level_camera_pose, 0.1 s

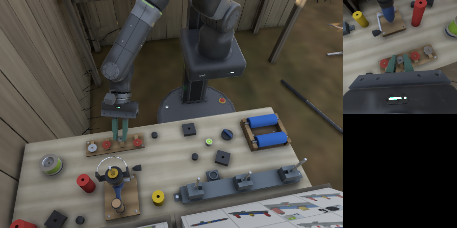R -164 698 373, -5 74 -67, -100 0 8, 19. Camera 750, 1 83 55, 100 -1 0
R459674343495574433400500508019

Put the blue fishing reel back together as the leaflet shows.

R459664341495574433400500508011
